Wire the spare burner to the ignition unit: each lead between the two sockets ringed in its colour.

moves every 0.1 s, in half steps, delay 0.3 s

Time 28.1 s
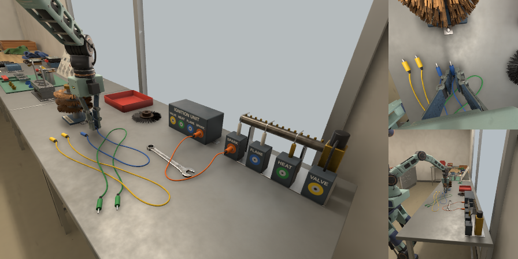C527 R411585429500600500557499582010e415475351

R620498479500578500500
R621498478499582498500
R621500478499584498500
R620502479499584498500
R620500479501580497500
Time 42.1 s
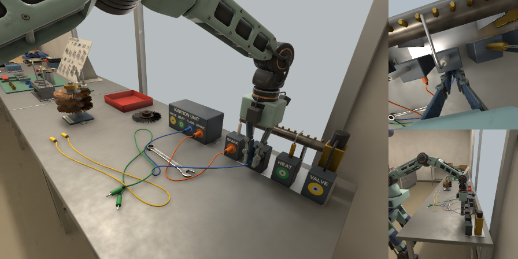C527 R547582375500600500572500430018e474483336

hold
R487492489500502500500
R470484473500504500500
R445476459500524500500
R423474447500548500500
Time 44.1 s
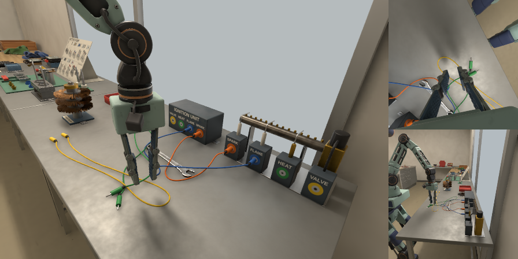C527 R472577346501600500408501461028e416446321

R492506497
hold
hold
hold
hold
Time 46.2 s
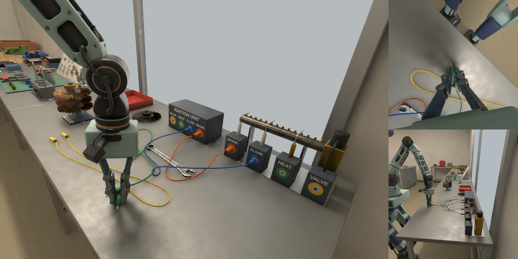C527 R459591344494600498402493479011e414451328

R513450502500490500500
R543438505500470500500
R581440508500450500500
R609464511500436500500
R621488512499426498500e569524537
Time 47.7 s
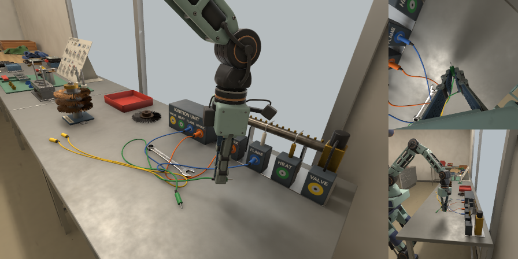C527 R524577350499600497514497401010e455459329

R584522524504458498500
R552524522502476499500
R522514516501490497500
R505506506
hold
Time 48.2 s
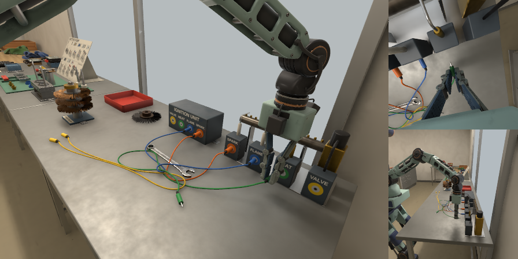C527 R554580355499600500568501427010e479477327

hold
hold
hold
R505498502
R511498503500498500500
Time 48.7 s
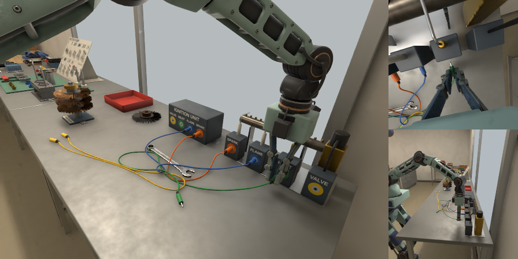C527 R557582357500600500572500430010e481481328

R513500504
R513500507
R512500510
R510500511
R512500514
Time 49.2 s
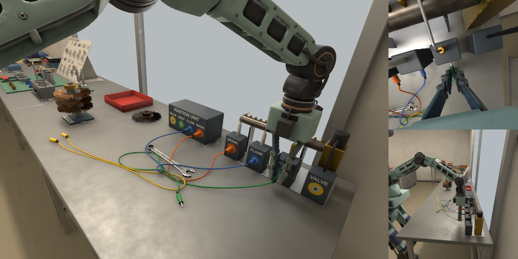C527 R560581358500600500572500431010e482483328

R515498517502500499500
R521498523504500495500
R525496527506500495500
R528496533507500492500
R533496537509500491500
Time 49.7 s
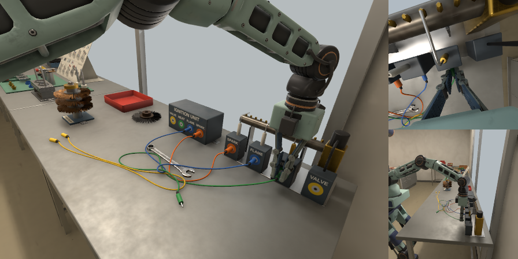C527 R562581360499600499572500431010e485488328

R531496534
R526496529
R518496522507498492500
R508498512505498493500
R503498505503500494500
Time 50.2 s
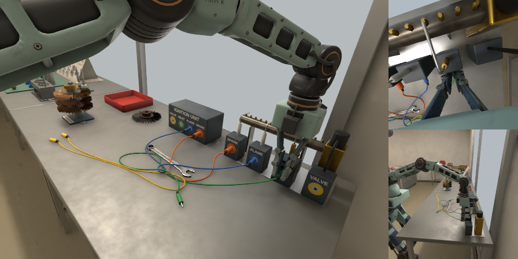C527 R563581361498600499572501430010e488492328

R498498501501500497500
R498498501
hold
hold
R498498501500500500517
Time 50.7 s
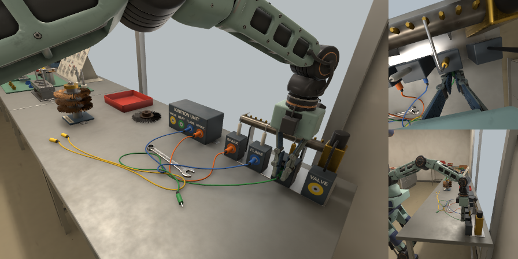C527 R563582361500600500572500430010e486488328

hold
hold
hold
hold
hold
R491494491500502500500
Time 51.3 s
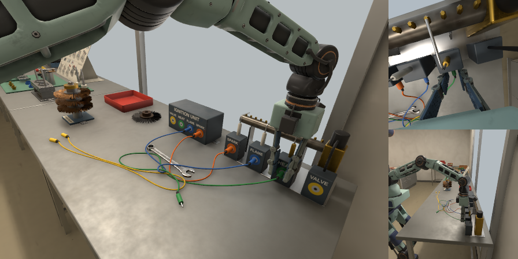C527 R563581361500600500572500430027e485488328

R475486474500504500500
R449478459500522500500
R420474447500550500500e428410499
R403476447500572500500
R399486458500584500500
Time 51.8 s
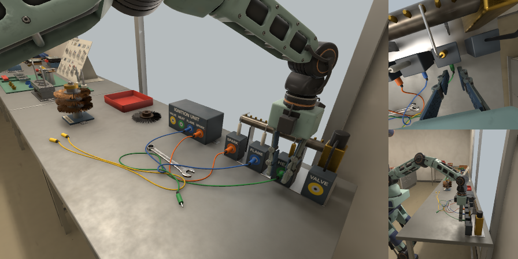C527 R559580357500600500569500428027e483484327

R399496467498588501500
R400500473498590501500
R406500475498588501500
R407500476499588503500e427470506
R404502475501590502500e423472504
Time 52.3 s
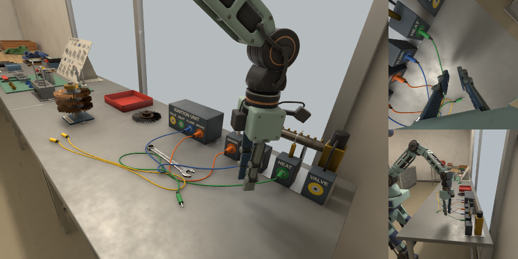C527 R532576346501600501504500400027e461462327

R401502475500588500500
R396504473498586501500
R394506474498582501500
R407512476499566503500
R430520482501542502500
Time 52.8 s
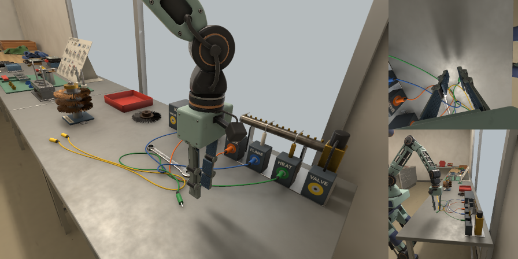C527 R505577339501600501428501431027e440452327

R466520491498518501500
R487510498498506501500
hold
hold
hold
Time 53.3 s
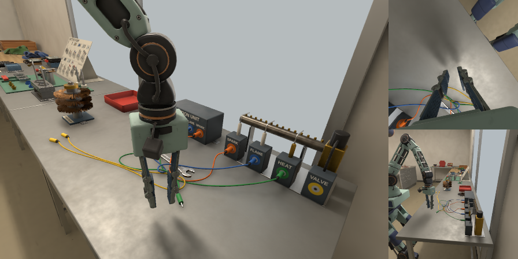C527 R487581334500600500405500468027e426448323

B505501500
B517503500
B531505500
B538506501
B535505501
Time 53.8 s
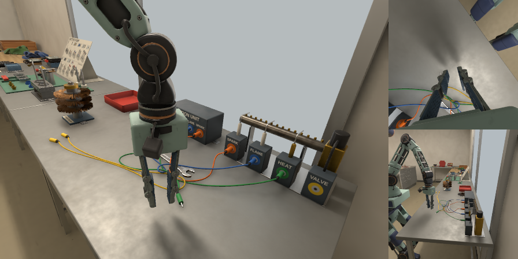C527 R487580335500600500405500468027e426448324

R499500498 B521503500
hold
hold
hold
hold
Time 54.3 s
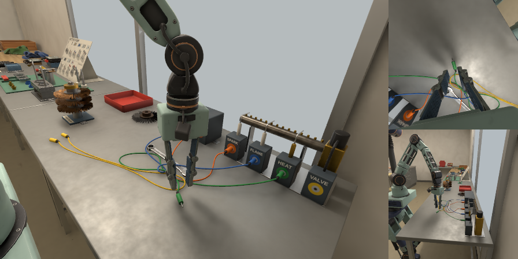C527 R497581348500600500405500467027e436448338

hold
hold
R498522501
R494544501500498500500
R496548500
R497540499
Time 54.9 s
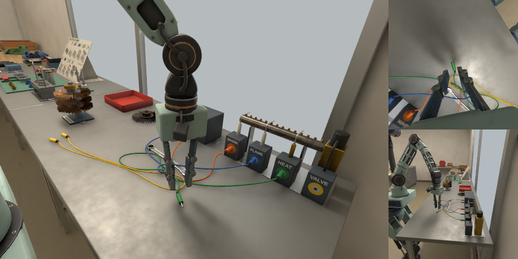C527 R496581347500600500405500467027e436448337

R500522500
hold
R500500500
hold
R500500500500500500472
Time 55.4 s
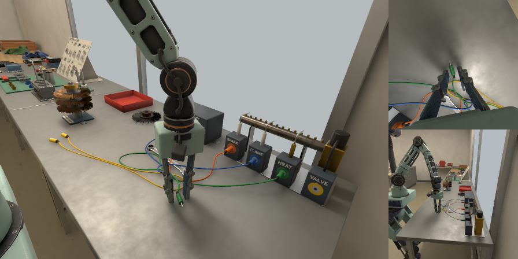C527 R495591348500600500406500467027e441452343

hold
hold
hold
hold
hold
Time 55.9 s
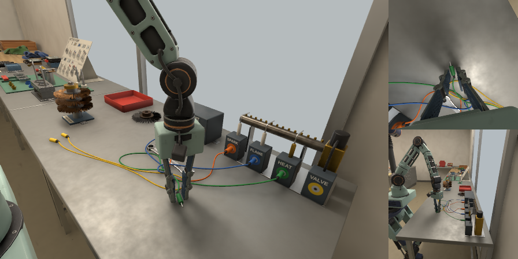C527 R495591348500600500406500467014e441452343

hold
hold
R500496500
R500474504500496500500
R497450515500488500500
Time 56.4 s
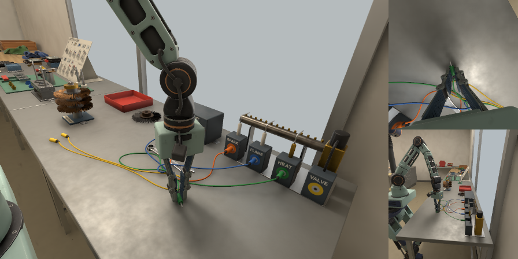C527 R495591348500600500406500467010e441452343

R488440547500464500500
R481442580498440501500
R477464604498422501500
R476488614501414502500
R476502611501412502500e500520530
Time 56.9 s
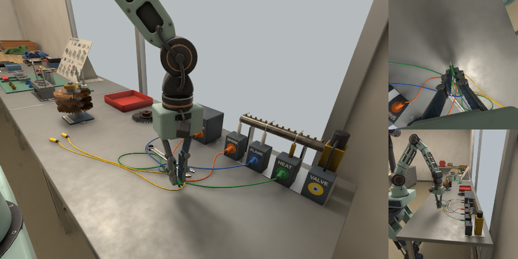C527 R494580355500600500414500449010e436448338

R475502608501410502500
R474502606501410502500
R476502605503412501500
R476502609503412501500
R475502612503414501500
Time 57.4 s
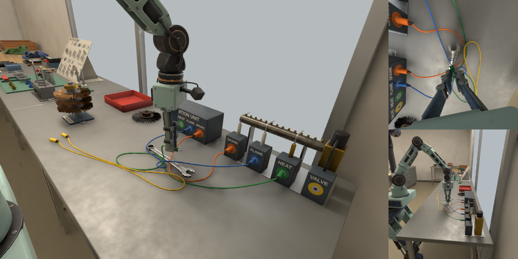C527 R487577385500600499480499402010e433451343

R477506617501418502500
R485514611503428501500
R499522586503450501500
R509524556503472501500e513544534
R509516527e505524518
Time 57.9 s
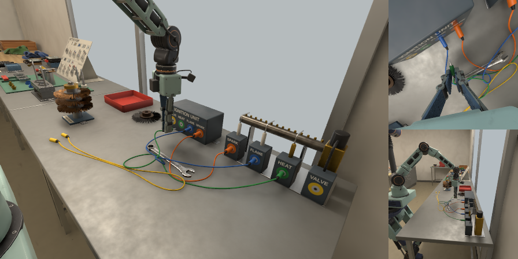C527 R481578415500600499557499418010e437461353

R504506507502498499500
hold
hold
R510498506
R517498511
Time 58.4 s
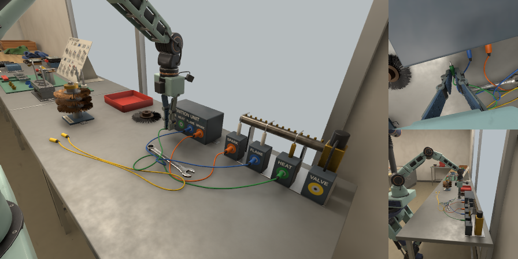C527 R482582426499600500572500431010e441470361

R520500512
R517502511
R514500513
R511500512
R514500513501500497500
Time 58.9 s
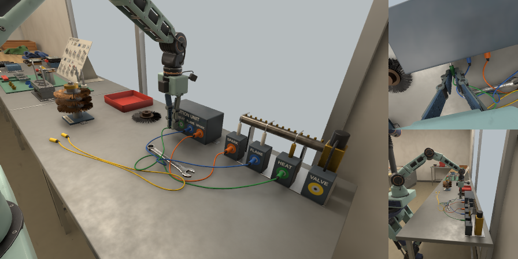C527 R485581428499600500572500430010e443472362

R516498519
R520496521505500497500
R521496523507498496500
R525494526506498495500
R527494531508500494500
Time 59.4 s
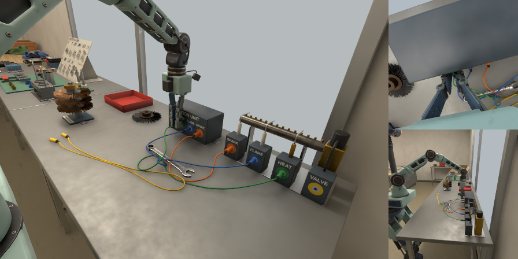C527 R488582431500600499572499430010e445476364

R527494531
R526494529
R517494520508500494500
R508496512504500495500
R502496504504500498500
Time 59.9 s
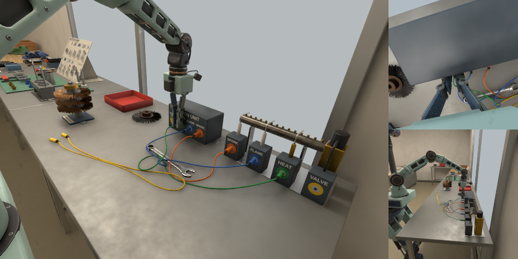C527 R489582432499600499572500431010e447479365

R497498499
R497498499502500499500
hold
hold
R499498498500500500517
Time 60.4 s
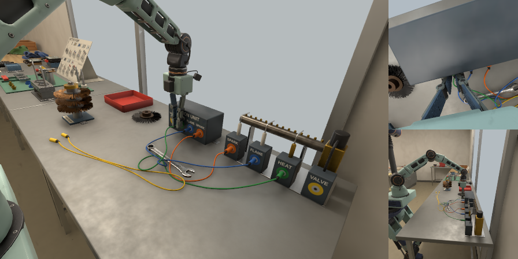C527 R489582432500600500572500431010e446476364

hold
hold
R500500500
hold
hold
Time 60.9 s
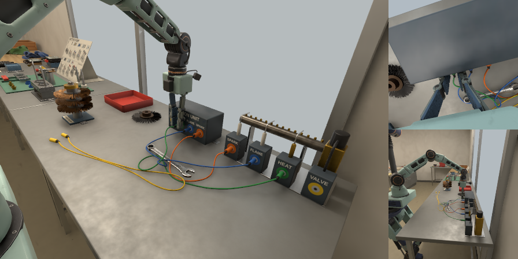C527 R489581432500600500572500431027e445476364

R496498497
R483486489500498500500
R463476476500494500500
R432472472500478500500
R405478473500460500500
R385488478500446500500
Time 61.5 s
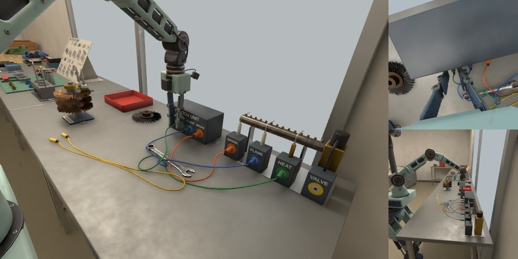C527 R486579430500600500573500432027e444474363

R381496483498438501500
R384500488498434501500
R382502489498430501500e459480481
R379502488498426501500
R382502489498426501500
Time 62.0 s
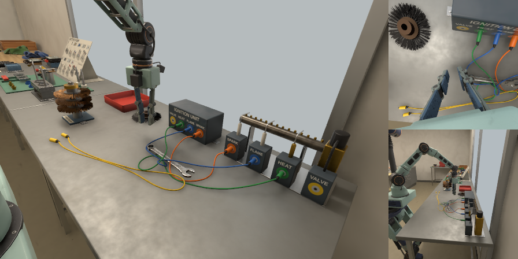C527 R458576424500600501596500471027e433461354

R384502490498426501500
R382502489500428500500
R381502487501432502500
R379502488499434503500
R384506490498442501500
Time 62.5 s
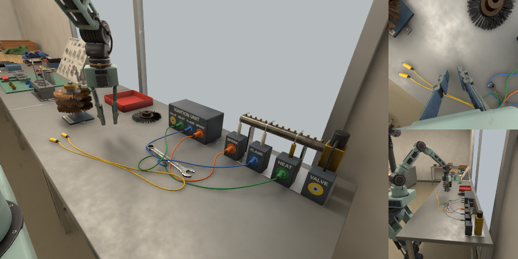C527 R425576421501600500592500540027e423457349

R392510491500450500500
R417516491500466500500
R445520494501482502500
R477514499
R493504499
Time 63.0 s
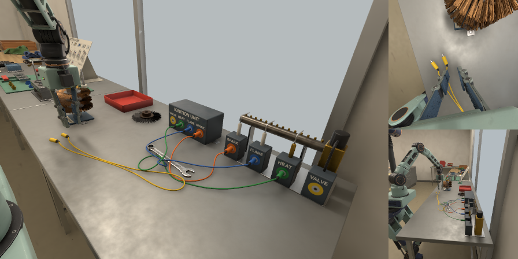C527 R393578417501600500556500583027e414458348

hold
hold
R500522500
R500544500500498500500
R500550500
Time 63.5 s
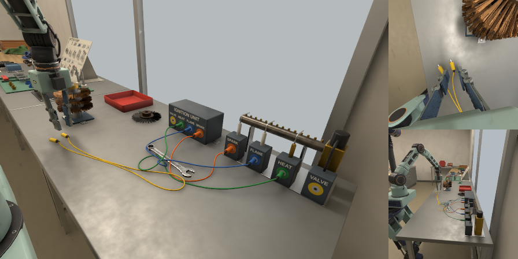C527 R389580417500600500552500585027e411460350

R500540500e488520515
R500522500
hold
hold
hold
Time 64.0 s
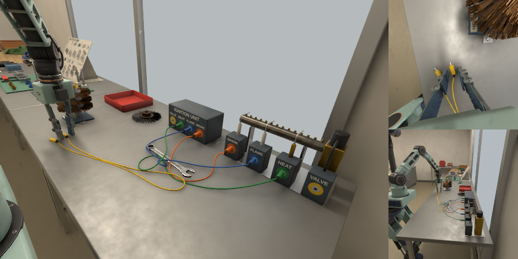C527 R389590417500600500551500586027e410464353

R500500500500500500472
hold
hold
hold
hold
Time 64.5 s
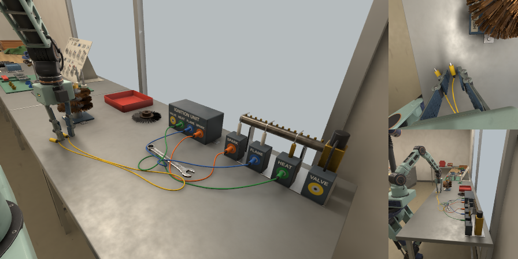C527 R389590417500600500552500586022e409464353

hold
R501496502500502500500
R504472503500504500500
R513448504500510500500
R549440508500530500500
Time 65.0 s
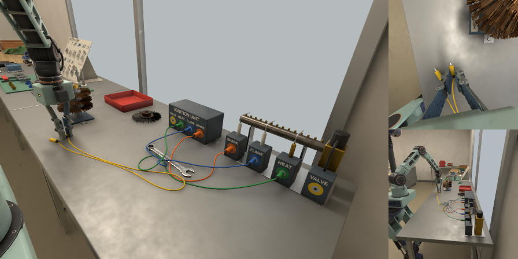C527 R389590417500600500552500586011e409464353

R587446516498550501500
R613466523498564501500
R623488524499574498500
R627500524499580498500
R627502524500582500500
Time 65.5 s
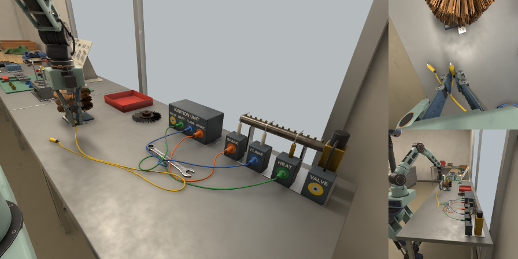C527 R402577420499600500574500568011e414458349

R627500524502586499500
R625500523501584497500e523520522
R623500524501580497500e525528527
R624502526502576499500e534532530
R622508527502568499500
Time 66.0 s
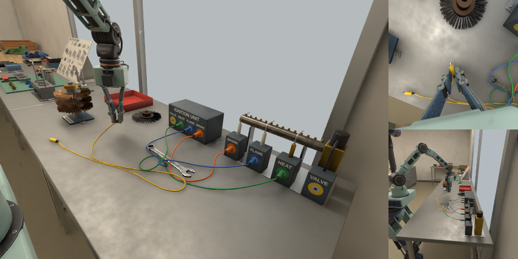C527 R437577426499600500600501495011e424460353

R613514527502558499500
R586522527499542498500
R556524525500524500500
R524516517502508499500
hold
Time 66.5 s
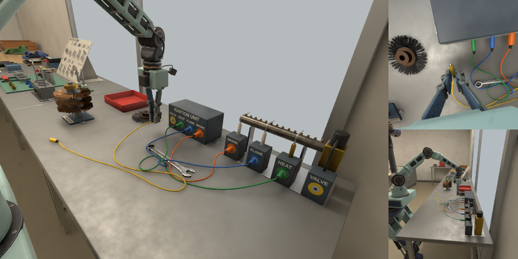C527 R470579434500600500577500436011e434470362

hold
R499500498
hold
R505500502
R511500503
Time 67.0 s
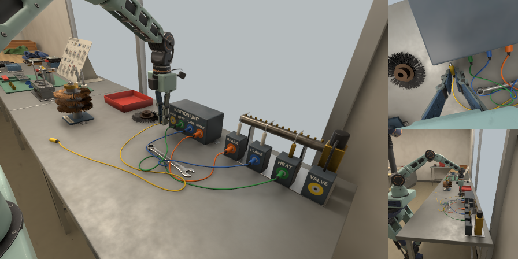C527 R474582437500600500572500431011e438476365

R512500505
R510500506
R511500508
R512500510
R512500514502502499500
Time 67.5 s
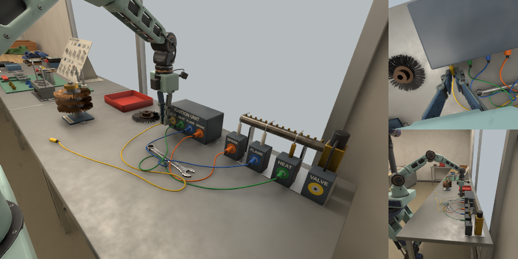C527 R477582437500600500572500431011e440477366

R515498517
R516496519503500496500
R521496523506498495500
R524494526
R525494527508500494500
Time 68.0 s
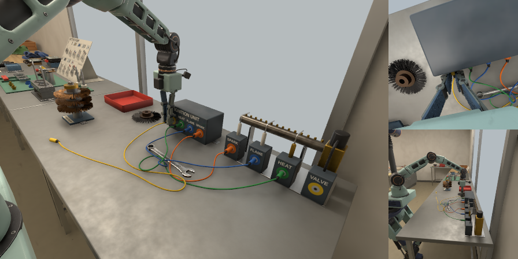C527 R479582439499600499572500430011e442481367

R526494529
R525494527508500494500
R516494519507500496500
R507496510505500497500
R501498502504500498500
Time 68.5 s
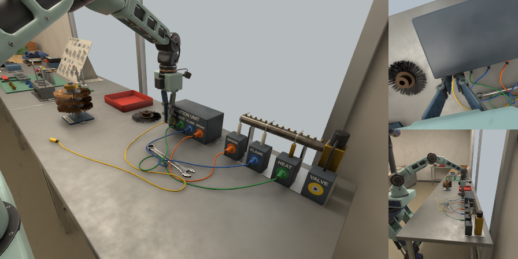C527 R480582440500600499572499431011e443483369

R496498497
hold
R496498497500500500500
hold
hold
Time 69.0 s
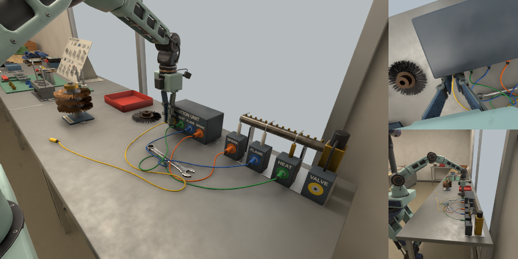C527 R480582440500600500572500431011e442481368

R500500500500500500500
hold
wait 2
R497498499500500500517
R496498497
R495498496
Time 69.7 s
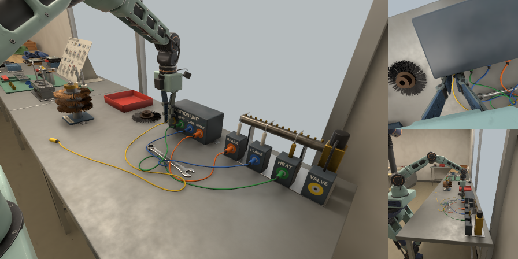C527 R480582440501600500572500431011e442481368

hold
R500498500498500501500
hold
R495496496
R480484483500498500500
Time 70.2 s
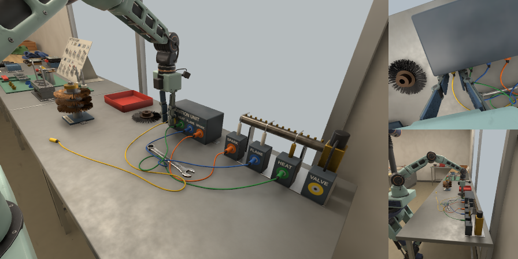C527 R479582440500600500572500431028e441480367

R456474471500488500500
R426474462500468500500
R405480459500450500500
R389490460500438500500
R385498465498430501500
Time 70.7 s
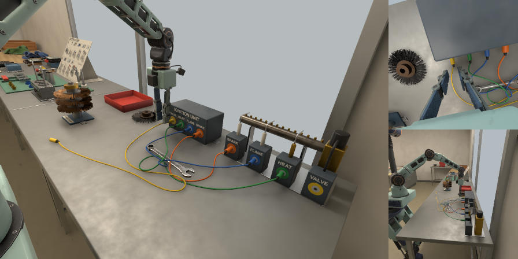C527 R472578435500600500577500436028e438475364

R386502467498422501500
R389502468498418501500
R383500466498416501500
R386500467498416501500
R386502467498418501500e471484479
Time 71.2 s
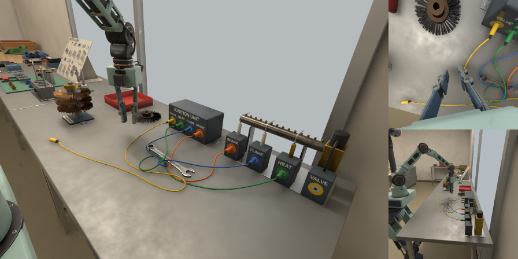C527 R442577425500600500600500496028e428461353

R386502467498418501500e468488483
R383502466498422501500e471492483
R389504468499428503500e474496489
R389506468499436503500
R400510473500450500500
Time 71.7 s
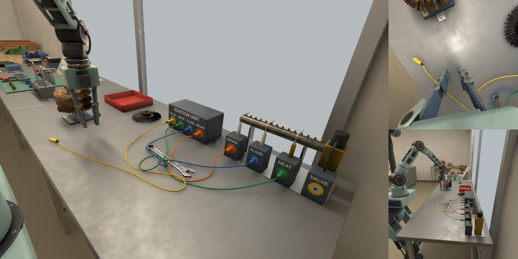C527 R410577416501600500573499569028e420455347

R425518478500466500500
R457520486499484503500
R484510495499494503500
hold
hold
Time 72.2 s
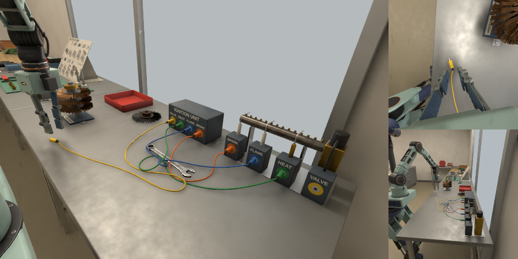C527 R385580408501600500533500594028e412456345

R500500500500502500500
hold
hold
hold
hold
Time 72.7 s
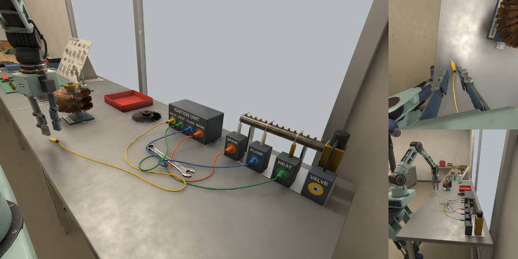C527 R384581408500600500532500595028e411456345

R503500501
hold
R501500502
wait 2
R500522500
R501542502500498500500
R501548502
